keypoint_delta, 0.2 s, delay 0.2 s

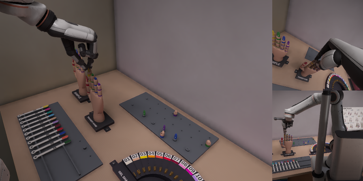R -181 286 622, 12 99 9, 83 -15 54, 0, tips 21 58 176, 23 75 178, 9 64 89, -15 61 80, -31 59 72. Base. Camera 548, 1 54 84, 100 -2 0

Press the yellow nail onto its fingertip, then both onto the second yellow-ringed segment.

R501507499499501500499501500t503513496i502486494m500500500r500500500l501500500 B500500500
